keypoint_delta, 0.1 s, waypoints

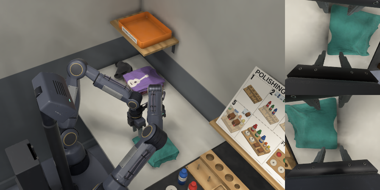R 117 1330 1083, 9 99 -13, -54 16 82, 47. L 11 1330 1017, 9 99 -13, 54 -15 -82, 45. Base. Camera 1404, 2 72 70, 100 -3 0

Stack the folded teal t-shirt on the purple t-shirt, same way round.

R502515497501501500501501500 L503516497 B500501500
